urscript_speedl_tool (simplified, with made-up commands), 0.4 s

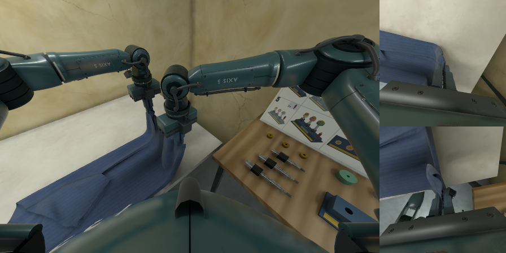R -37 344 266, -3 100 -3, 76 4 64, 6. L -175 344 436, -3 100 -2, 76 4 65, 4. Base. Head 0 46. Camera 1305, 0 72 70, 100 0 0

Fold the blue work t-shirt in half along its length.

right: speedl(in_tool([0.000, -0.002, 0.001, 0.00, 0.00, 0.00]), a=5)
right: rq_move(238)
left: speedl(in_tool([0.000, 0.000, 0.000, 0.00, 0.00, 0.00]), a=5)
left: rq_move(252)
set_base([-0.114, 0.134, 0.004])
set_head([0.00, 0.00])
